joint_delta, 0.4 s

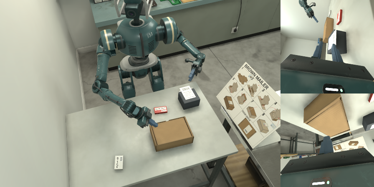R joints 62 21 -49 68 77 -71 -36, 625 -56 178, 25 61 -75, -92 38 0, 0. L joints -48 21 35 119 124 -60 -3, 278 308 118, 71 -69 -13, -9 10 -99, 30. Torso joints 438. Base. Camera 1304 -228 1284, -64 10 -76, 24 97 -8

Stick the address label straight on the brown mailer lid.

R500500500500500500500502 L521486471447487488459500
